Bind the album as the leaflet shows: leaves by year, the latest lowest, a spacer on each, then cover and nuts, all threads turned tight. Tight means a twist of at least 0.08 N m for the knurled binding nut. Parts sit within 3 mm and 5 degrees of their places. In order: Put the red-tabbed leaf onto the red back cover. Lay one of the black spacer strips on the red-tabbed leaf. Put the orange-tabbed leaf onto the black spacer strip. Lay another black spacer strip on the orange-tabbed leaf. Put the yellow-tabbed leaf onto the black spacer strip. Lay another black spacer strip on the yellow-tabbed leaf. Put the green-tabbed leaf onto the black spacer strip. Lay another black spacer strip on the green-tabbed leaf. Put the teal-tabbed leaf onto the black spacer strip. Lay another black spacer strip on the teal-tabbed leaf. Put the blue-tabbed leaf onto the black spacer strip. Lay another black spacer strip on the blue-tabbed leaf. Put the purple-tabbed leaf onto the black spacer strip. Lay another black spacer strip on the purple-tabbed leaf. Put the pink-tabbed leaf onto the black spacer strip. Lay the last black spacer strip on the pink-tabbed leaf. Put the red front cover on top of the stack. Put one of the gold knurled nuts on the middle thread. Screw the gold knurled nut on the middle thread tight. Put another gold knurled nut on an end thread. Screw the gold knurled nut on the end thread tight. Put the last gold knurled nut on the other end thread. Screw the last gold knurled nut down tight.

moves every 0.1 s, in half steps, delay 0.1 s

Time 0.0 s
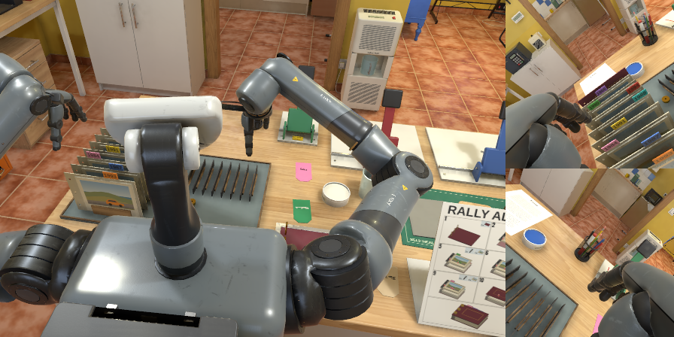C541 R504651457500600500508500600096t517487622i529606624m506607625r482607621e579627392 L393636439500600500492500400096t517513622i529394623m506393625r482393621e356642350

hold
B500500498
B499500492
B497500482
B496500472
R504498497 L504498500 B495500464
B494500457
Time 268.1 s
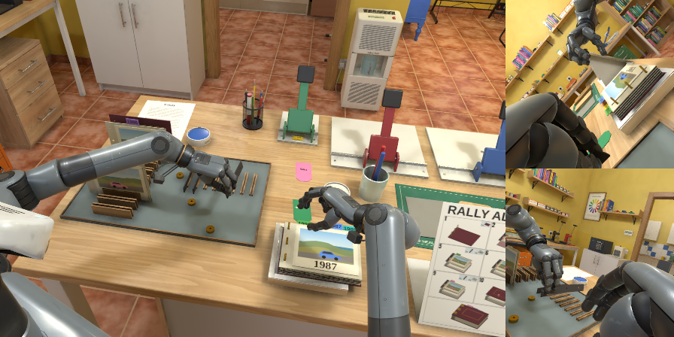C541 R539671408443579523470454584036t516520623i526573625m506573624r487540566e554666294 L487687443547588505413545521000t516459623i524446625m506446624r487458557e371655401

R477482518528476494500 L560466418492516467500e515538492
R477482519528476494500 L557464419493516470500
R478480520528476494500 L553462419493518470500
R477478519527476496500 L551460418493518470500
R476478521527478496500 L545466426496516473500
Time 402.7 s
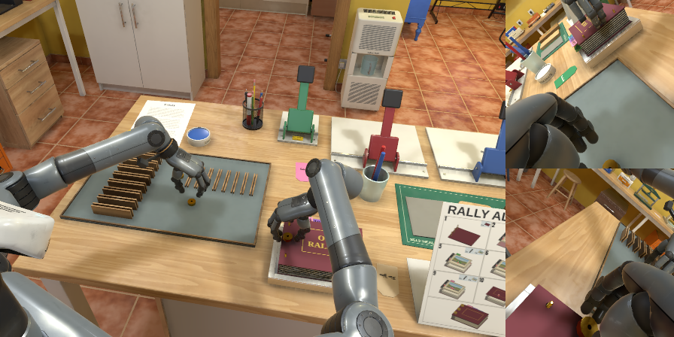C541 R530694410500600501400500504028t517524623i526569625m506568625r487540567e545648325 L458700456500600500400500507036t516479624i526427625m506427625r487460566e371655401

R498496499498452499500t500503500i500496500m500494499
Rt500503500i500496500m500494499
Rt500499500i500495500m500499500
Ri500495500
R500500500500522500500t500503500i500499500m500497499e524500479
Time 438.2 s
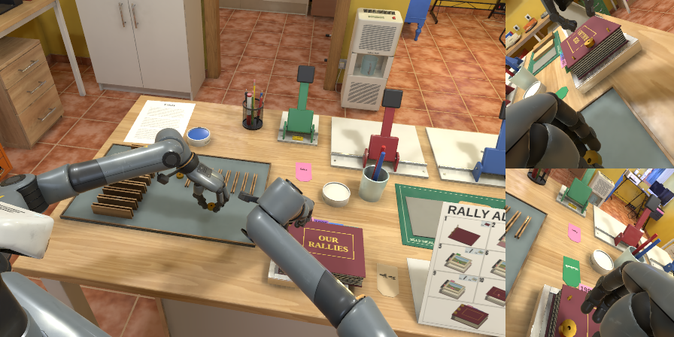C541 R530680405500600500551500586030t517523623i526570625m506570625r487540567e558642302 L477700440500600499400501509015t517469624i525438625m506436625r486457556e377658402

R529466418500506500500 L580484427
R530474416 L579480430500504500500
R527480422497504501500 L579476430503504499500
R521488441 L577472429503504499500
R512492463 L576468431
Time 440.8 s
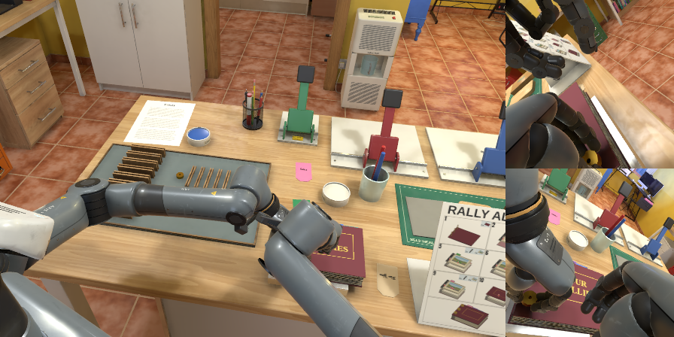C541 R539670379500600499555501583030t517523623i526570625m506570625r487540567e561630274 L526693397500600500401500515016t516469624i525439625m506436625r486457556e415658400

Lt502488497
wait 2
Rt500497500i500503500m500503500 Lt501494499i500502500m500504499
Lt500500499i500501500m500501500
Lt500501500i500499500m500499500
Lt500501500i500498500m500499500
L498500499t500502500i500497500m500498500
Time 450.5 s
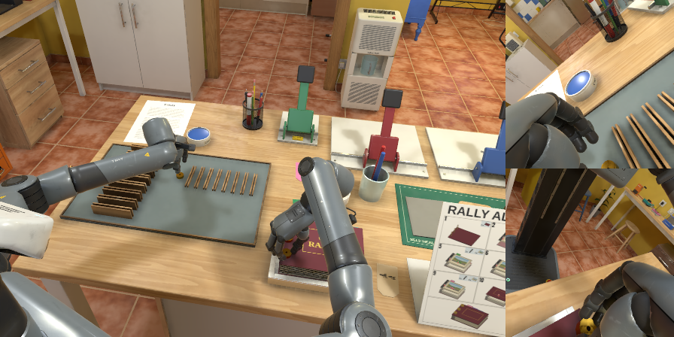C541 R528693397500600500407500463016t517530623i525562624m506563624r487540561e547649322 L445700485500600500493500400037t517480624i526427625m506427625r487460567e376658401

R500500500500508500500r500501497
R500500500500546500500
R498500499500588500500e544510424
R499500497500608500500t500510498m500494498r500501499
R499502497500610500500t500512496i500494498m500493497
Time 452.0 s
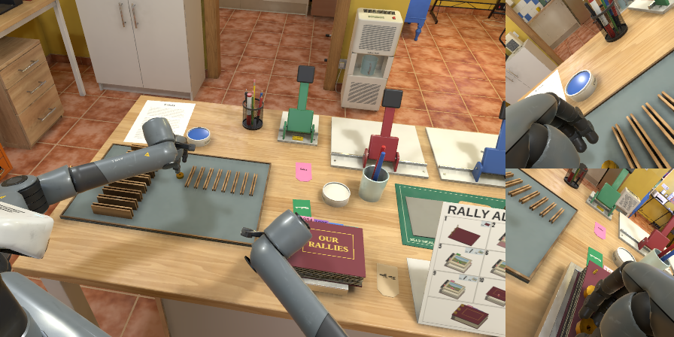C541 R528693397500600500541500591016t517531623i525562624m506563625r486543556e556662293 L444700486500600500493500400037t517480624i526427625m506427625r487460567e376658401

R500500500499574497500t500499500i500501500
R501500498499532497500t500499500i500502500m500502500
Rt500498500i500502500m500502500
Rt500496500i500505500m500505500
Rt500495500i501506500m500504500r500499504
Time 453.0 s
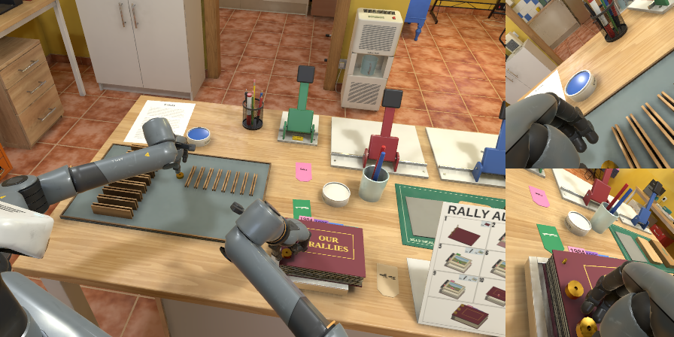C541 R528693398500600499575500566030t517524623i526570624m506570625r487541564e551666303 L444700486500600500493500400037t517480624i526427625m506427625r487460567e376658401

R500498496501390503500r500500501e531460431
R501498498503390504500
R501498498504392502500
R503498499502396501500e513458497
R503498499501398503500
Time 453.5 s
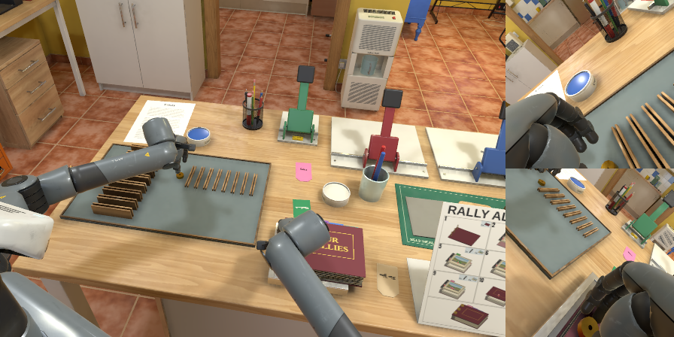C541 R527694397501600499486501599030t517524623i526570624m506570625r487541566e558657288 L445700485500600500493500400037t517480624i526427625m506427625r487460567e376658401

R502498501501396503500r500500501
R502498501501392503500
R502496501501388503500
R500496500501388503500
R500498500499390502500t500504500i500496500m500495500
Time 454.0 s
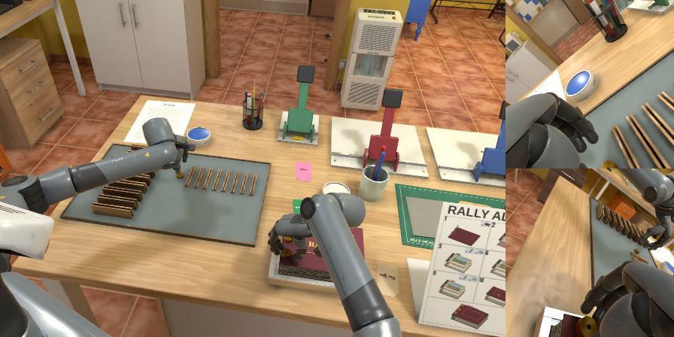C541 R528694397501600500409501542030t517524623i526570624m506570625r487541567e556653302 L445700485500600500493500400037t517480624i526427625m506427625r487460567e376658401

R500500500500388500500
R500498500500412500500t500504500i500496500m500495500
R500498500497456501500t500504500i500496500m500495500
R500498500498488499500i500496500m500495500
Rt500499500i500496500m500495500
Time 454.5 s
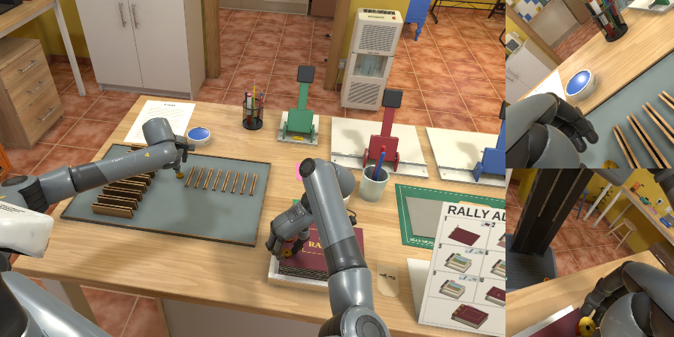C541 R528693397500600501407500464020t517528623i525565624m506564625r487541567e546651322 L444700486500600500493500400037t517480624i526427625m506427625r487460567e376658401

Rt500503499i500499500m500498499
R500500500498524499500t501509498i500497499m500496498r500500498e514498478
R500502500498568499500t501515496i500495498m500494497r500500497
R499500497500600500500t502516496i499493498m500493497
R497500496500612500500i499492498m500493497r500500497
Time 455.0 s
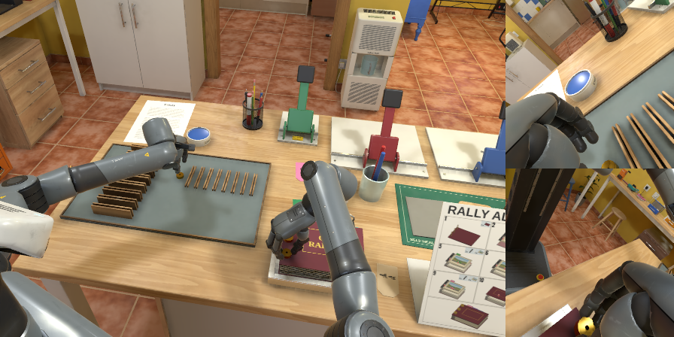C541 R528694397501600500401501485016t517530623i525564624m506561624r487541565e550652317 L444700486500600500493500400037t517480624i526427625m506427625r487460567e376658401

R497500496500612500500r500500497e539502398
R496500498500610500500r500500497
R496502498500608500500r500500497
R495502497502604501500e510510437
R494502499503602499500r500501497e492550462
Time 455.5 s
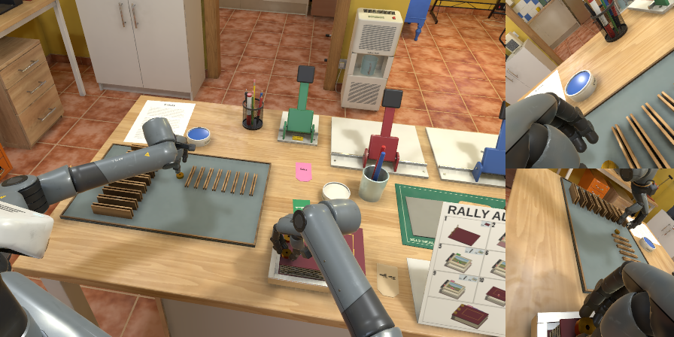C541 R528693397501600499437502578016t516530623i525564625m506561624r487541561e559652293 L445700486500600500493500400037t517480624i526427625m506427625r487460567e376658401

R496502500500606500500e483562489
R496500500500610500500
R495500502499610497500r500501498
R495500502499612497500t501509498i500495499m500495499r500501499
R496500503501612498500t500502500i500499500m500499500r500500501
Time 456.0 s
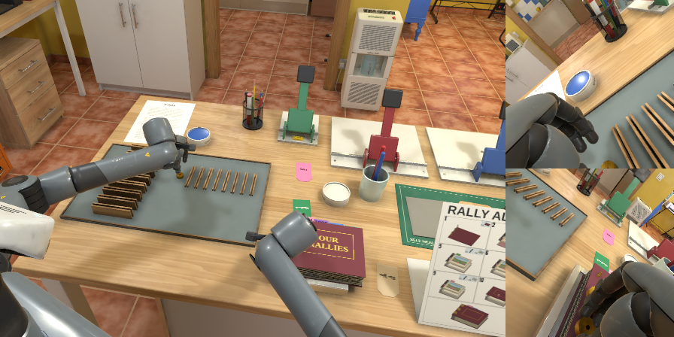C541 R528693397500600499531501595016t516530623i525564625m506561624r487542557e555663292 L445700485500600500493500400037t517480624i526427625m506427625r487460567e376658401

R496500503501594498500t500499500i500501500m500501500
R496500503499550497500t501499500i500502500
Rt501498500i500502500m500502500
R498500499498502499500t501498500i500503500m500502500
Rt500495500i500504500m500507499r500499502
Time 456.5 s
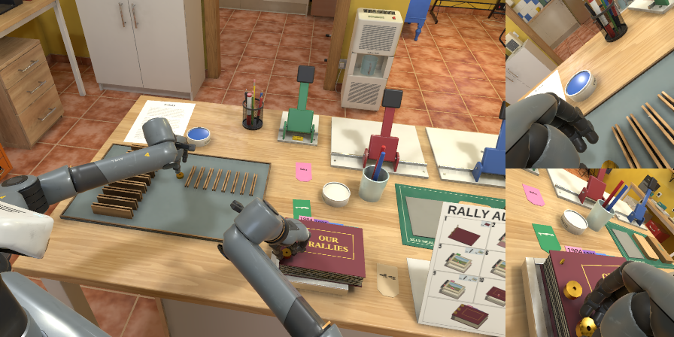C541 R527693398500600500582500557021t516527624i525566625m506564625r487542558e548669305 L445700486500600500493500400037t517480624i526427625m506427625r487460567e376658401

Rt500497500m500507499r500499505
Ri500502500m500504500r500499506
R500500500500484500500t501500500r500499505
R500500500500440500500m500499500r500499503
R499502497500404500500r500500502e540468426
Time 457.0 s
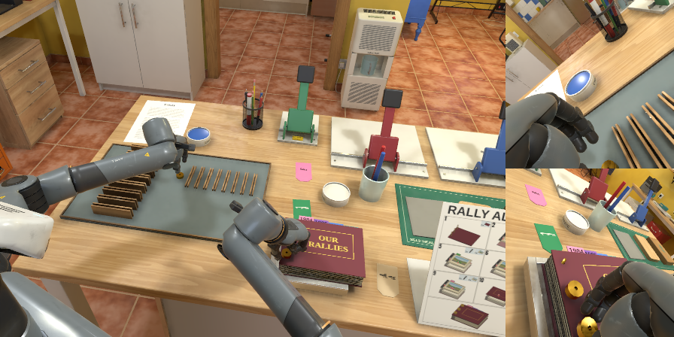C541 R527693398500600499579500561030t516524624i526570625m506571625r487541564e549669305 L444700486500600500493500400037t517480624i526427625m506427625r487460567e376658401

R500500496501390503500
R500498496501390503500r500500501
R502498496501392503500
R503500499501394503500
R503498499503394504500
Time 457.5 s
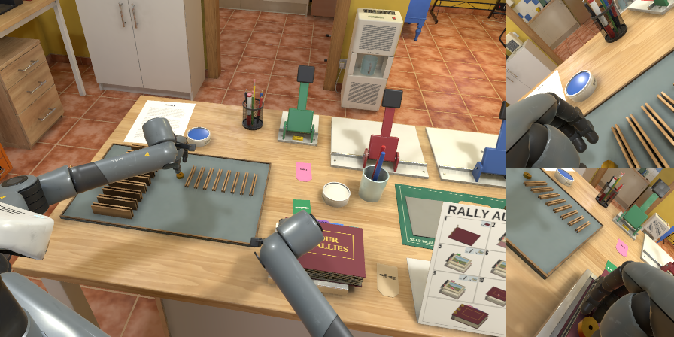C541 R527694397501600498495502600029t517524624i526570625m506570624r487540567e557660289 L445700485500600500493500400037t517480624i526427625m506427625r487460567e376658401

R503498499503394504500
R502496501501392503500
R502496501501388503500
R501496503501388503500
R502498501501388503500t500504500i500496500m500497500
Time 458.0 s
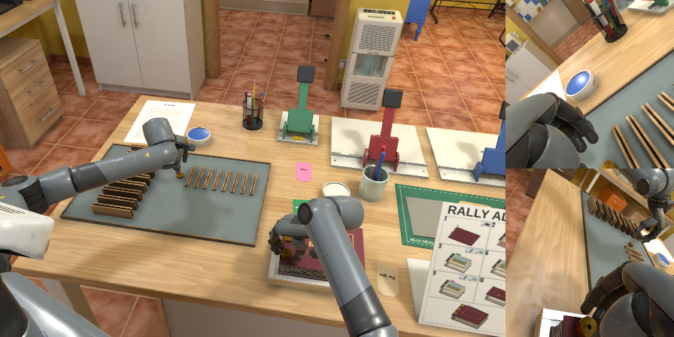C541 R528694397501600500413501550029t517524624i526570625m506570624r487540567e556656300 L445700485500600500493500400037t517480624i526427625m506427625r487460567e376658401

R500498500499388502500t500506500i499494500m500496500
R500498500500400500500i499494500m500495500e457472588
R499498502498440499500t500505500i499494500m500495500
R500498500498478499500t500505500i499494500m500495500
Rt500501499i500497499m500499500
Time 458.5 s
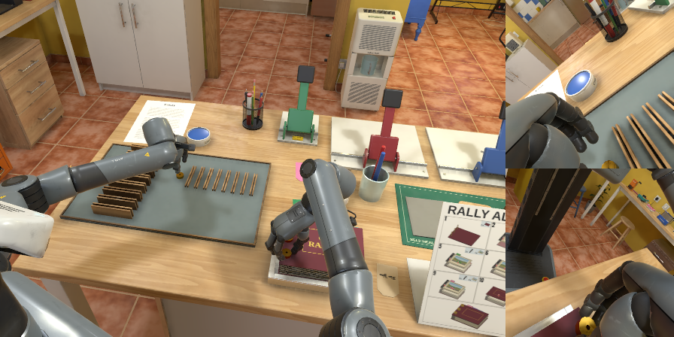C541 R528694397500600501406500467019t517529624i525564625m506566624r487540567e546652322 L444700486500600500493500400037t517480624i526427625m506427625r487460567e376658401

Rt500507498i500495498m500498499r500500499
R500502500500510500500t501513496i499493497m500495497r500500497
R498500499500550500500t501517495i499491497m500493497e527506456
R498500499498590499500r500500497
R499500497498608499500r500500497
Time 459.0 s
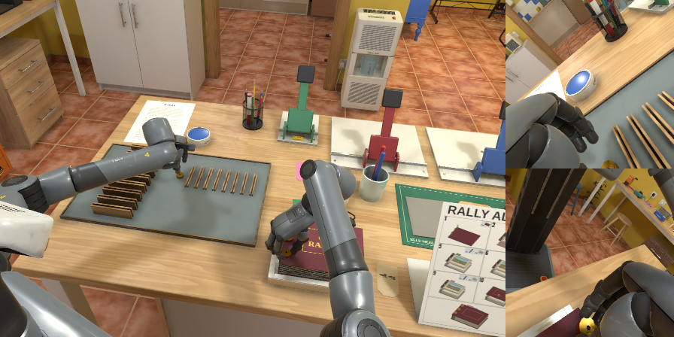C541 R528694397500600501402500478016t517530623i525562625m506564624r487540564e549652319 L444700486500600500493500400037t517480624i526427625m506427625r487460567e376658401

R499500497500612500500t503515496r500500497
R498500499500612500500m500492497r500500497e535498401
R498500499500610500500
R498500499500606500500r500501497
R496502500503602499500e497536453
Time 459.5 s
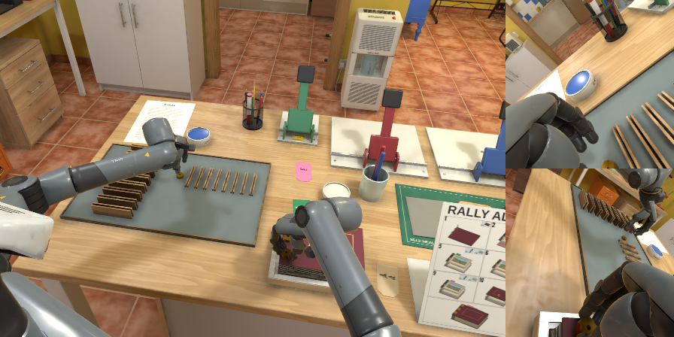C541 R528693397501600499431502572015t517531623i525562625m506564624r487540560e558653294 L444700485500600500493500400037t517480624i526427625m506427625r487460567e376658401

R497502501501604498500e482568477
R497500501500610500500r500501499
R497500501501612498500
R499500502501612498500t502512496i499493498m500494498
R499500502501612498500t501505499i500498499m500498499
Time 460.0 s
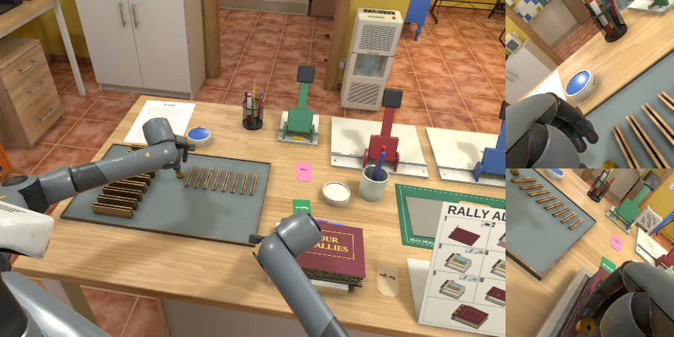C541 R527693397500600499522501597015t516531624i525562625m506564624r487542557e555664291 L445700486500600500493500400037t517480624i526427625m506427625r487460567e376658401

R499500502499606497500t500499500i500501500m500501500r500499500
R497498501499570497500t500499500i500501500m500501500
R497500501499528497500t500499500i500502500m500502500
Rt500498500i500502500m500502500
Rt500494500i501506500m500505500r500500501
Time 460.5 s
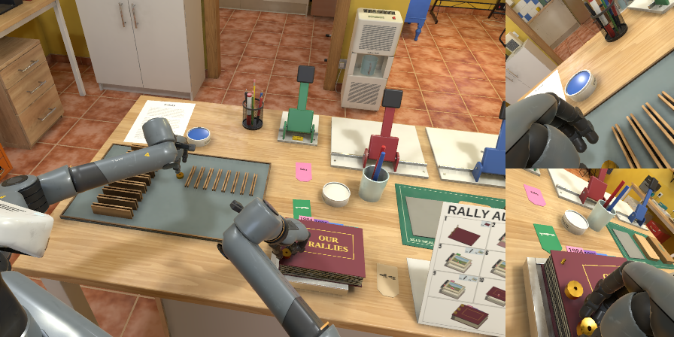C541 R527693398500600500582500557019t516529624i525564625m506566624r487541557e548671305 L444700486500600500493500400037t517480624i526427625m506427625r487460567e376658401

Rm500505500r500499505
Rm500502500r500499505
R500500500500496500500r500499506
R501500498500458500500t501500500m500499500r500500505
R499500497499416502500
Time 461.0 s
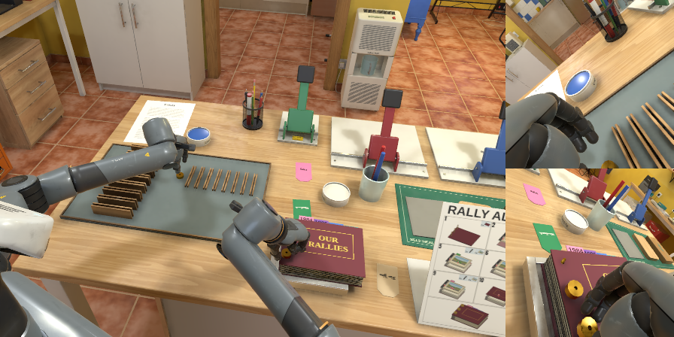C541 R527694398500600500581500558030t516523624i526570625m506571624r487540563e548671305 L445700486500600500493500400037t517480624i526427625m506427625r487460567e376658401

R502500496501394503500e540466422
R502500496502390501500r500500501
R502498496502388501500
R501498498501388503500
R503498499503390504500
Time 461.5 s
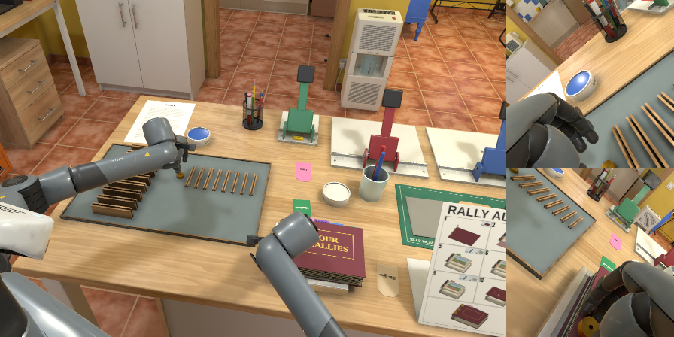C541 R527694397501600498503502600030t517523624i526570625m506570624r487540566e556662290 L445700485500600500493500400037t517480624i526427625m506427625r487460567e376658401

R503498499503394504500
R504498500501394503500
R502496501501388503500
R502496501501386503500
R502498501501388503500t500502500i500498500m500499500
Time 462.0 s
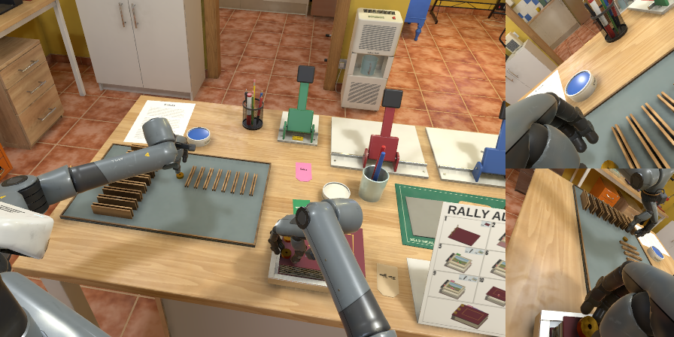C541 R528694397501600500417501555030t517523624i526570625m506570624r487540567e556657299 L445700485500600500493500400037t517480624i526427625m506427625r487460567e376658401

R502498501500388500500t500505500i500495500m500495500
R500498500500390500500t500505500e454470598
R500498500498426499500t500505500i500495500m500495500
R500498500498470499500t500504500i500495500m500495500
Rt500499500i500499500m500495500
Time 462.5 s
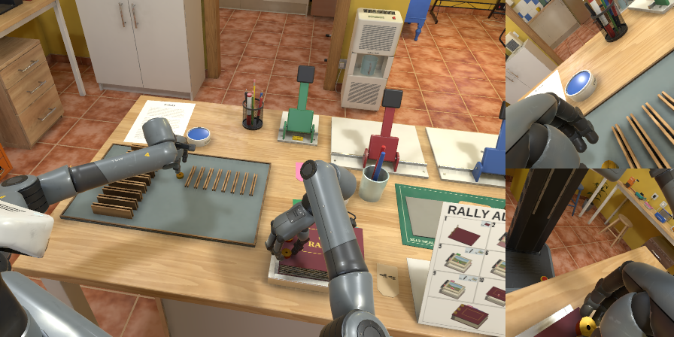C541 R528694397500600501406500466020t517528624i525565625m506565624r487540567e546652322 L444700486500600500493500400037t517480624i526427625m506427625r487460567e376658401

Rt500502499i500498499m500500499
R501500498500504500500t500509498i500495499m500498499r500500499
R500500500498538499500t501514496i499493498m500495498r500500497e521502468
R498500499498580499500m500494498
R499500497500604500500t501513497i499492498r500500497
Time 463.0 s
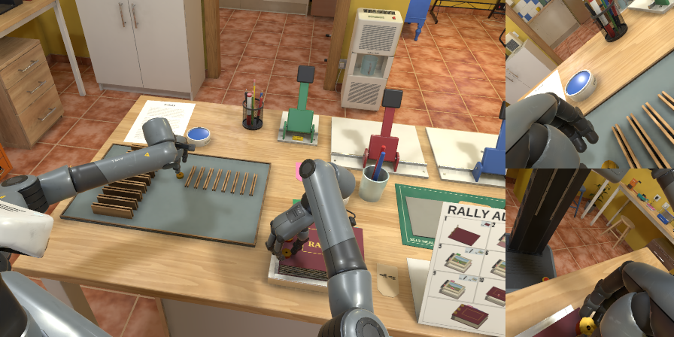C541 R528694397501600500403501474017t517530623i525564625m506563624r487540565e548652320 L444700486500600500493500400037t517480624i526427625m506427625r487460567e376658401

R499500497500612500500t502515496m500494498r500500497
R498500499500612500500i499492497m500494497r500500497
R496500498500612500500i499491497m500493497r500500497
R496500498501608498500r500500497
R496502500501604498500e504516448
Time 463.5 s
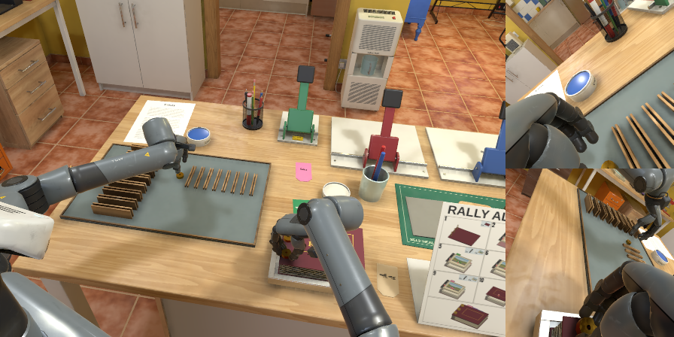C541 R528694397501600499427501569016t517531623i525563625m506563624r487540560e557655295 L445700486500600500493500400037t517480624i526427625m506427625r487460567e376658401

R497500501503606499500
R497500501503606499500r500501499
R496500503501608498500
R496500503500610500500t502514496i499492498r500501499
R498500504501610498500t501507498i500496499m500497499
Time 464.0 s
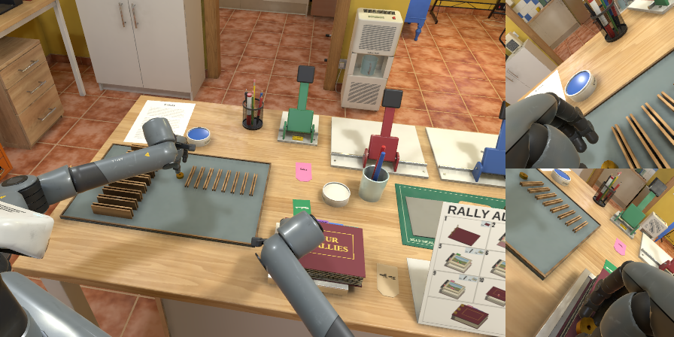C541 R528694397500600499517501599016t517531623i525563625m506563624r487541558e557661290 L445700485500600500493500400037t517480624i526427625m506427625r487460567e376658401

R498500504499610497500t500499500i500501500m500501500r500499501
R498498504499584497500r500499501
R497498501499538497500t500499500i500502500m500502500
Rt500499500i500502500m500501500
Rt500497500i500503500m500502500
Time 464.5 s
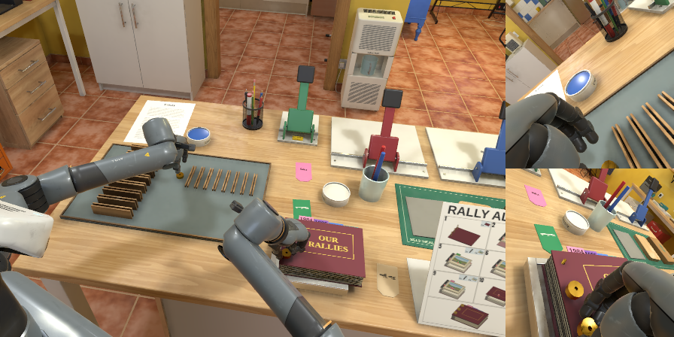C541 R527693398500600500582500558020t516529624i525565625m506565625r487540558e549668305 L444700486500600500493500400037t517480624i526427625m506427625r487460567e376658401

R500500500498500499500t500495500i500504500m500505500r500500503
Ri500504500r500500505
Rm500502500r500500506
R501500498500472500500r500500505
R501502498500428500500
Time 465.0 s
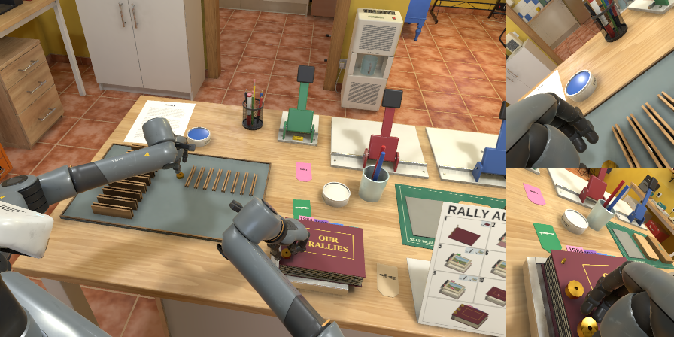C541 R527694398500600499582500557030t516524624i526570625m506570625r487540563e549668306 L444700486500600500493500400037t517480624i526427625m506427625r487460567e376658401

R502502496501398503500
R503500495501390503500r500500501
R500498496502390501500
R501498498502392501500
R503500499501394503500
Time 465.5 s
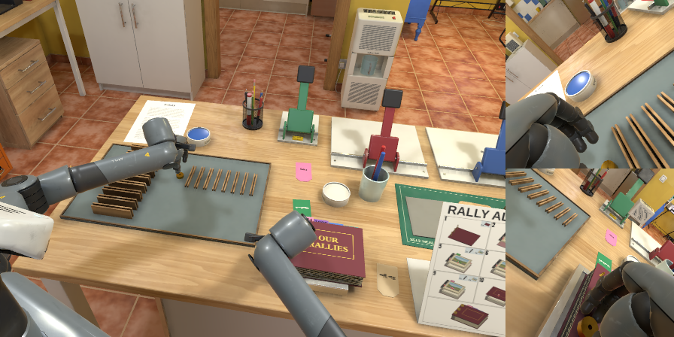C541 R527694397501600499509501600030t516523624i526570625m506570625r487540566e556662290 L445700485500600500493500400037t517480624i526427625m506427625r487460567e376658401

R503500499501394503500
R504496500503392504500
R502496501501390503500
R502496501501388503500
R502496501501388503500
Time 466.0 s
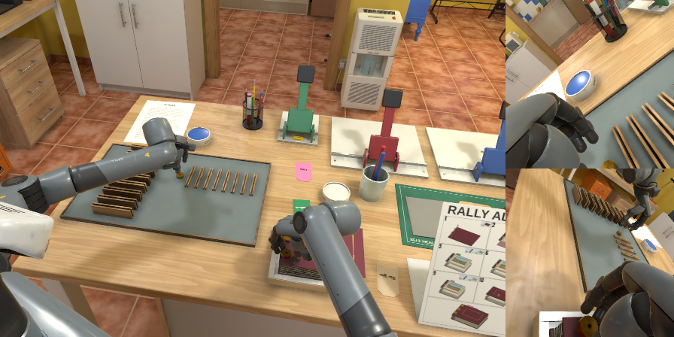C541 R528694397502600500421501562030t516523624i526570625m506570625r487540567e557656297 L445700485500600500493500400037t517480624i526427625m506427625r487460567e376658401

R502498501499388502500t501505500i499494500m500495500
R500498500500388500500
R500498500500410500500t500505500i499494500m500495500e462470577
R500498500498452499500t500504500i499494500m500499500
R501498498498486499500t500504500i499494500m500501500
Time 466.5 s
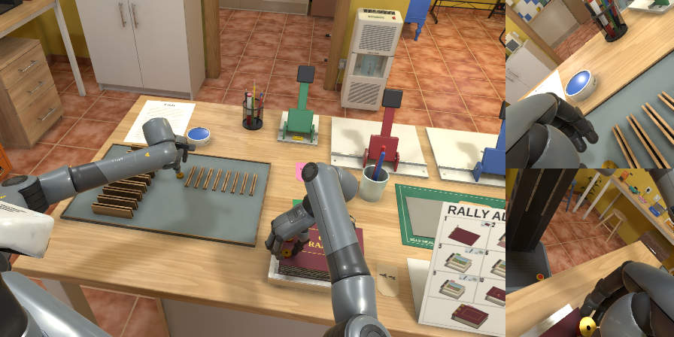C541 R528694397500600501405500469020t517528624i525564625m506565625r487540567e547652321 L444700486500600500493500400037t517480624i526427625m506427625r487460567e376658401

R501500498t500502499i500498499m500498499
Rt501508498i500496498m500495499r500500498
R500500500500522500500r500500497
R498500499500564500500t501509497i500495498m500495498r500500497
R498500499500598500500t501510497r500500497e546512416
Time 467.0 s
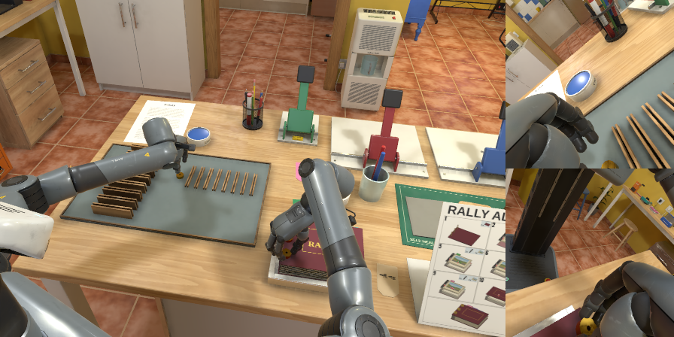C541 R528694397500600500406500465017t517530623i525562625m506564625r487540566e547651321 L445700486500600500493500400037t517480624i526427625m506427625r487460567e376658401

R498500499500608500500t501511497i500494498m500495498r500500497
R498500499500610500500t501512497m500494498r500500497
R498500499500612500500t501513496i499492498m500493497r500500497
R498500499500610500500r500500497
R497500501500604500500e511504438
